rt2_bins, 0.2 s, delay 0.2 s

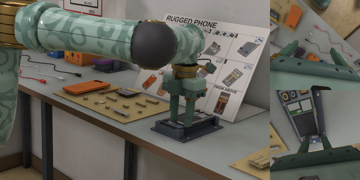R 461 -417 40, 0 0 -100, -2 -100 0, 38. L 485 241 307, 0 -1 -100, -40 92 -1, 110. Camera -375 -1072 429, 68 68 -29, 71 -70 4

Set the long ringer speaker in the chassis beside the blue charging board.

0 129 128 131 128 128 128 178 128 128 128 128 128 128 0
